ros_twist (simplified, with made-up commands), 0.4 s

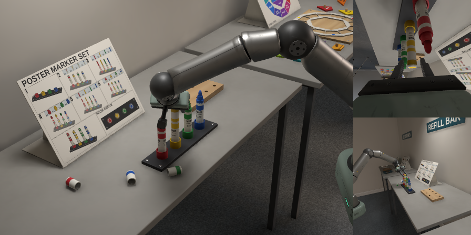R 648 -112 936, -6 -70 -71, 100 -9 0, 44. Base. Camera 529 1259 1712, 7 -86 -51, -100 -7 -1

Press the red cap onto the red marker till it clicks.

twist: {linear: {x: 0.063, y: 0.074, z: 0.164}, angular: {x: -0.05, y: -0.04, z: 0.47}}
gripper: {position: 0.061}
cmd_vel: {linear: {x: 0.000, y: 0.000}, angular: {z: 0.000}}
